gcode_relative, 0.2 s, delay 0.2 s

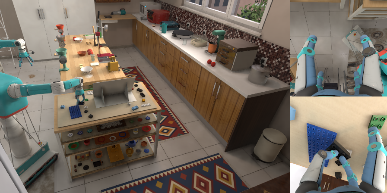R 419 -534 77, -17 -7 -98, 36 -93 0, 8, tips 0 -10 122, 86 0 115, 0 11 123, -86 0 115. L 439 122 325, 0 0 -100, 0 -100 0, 126, tips 0 73 123, 73 0 123, 0 -73 123, -73 0 123. Base. Camera -746 -1704 1202, 76 32 -56, 41 -91 4

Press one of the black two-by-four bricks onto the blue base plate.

T1 G91 G1 X-12.6 Y4.9 Z0.3 A0.4 B0.0 C-8.5 S0.0
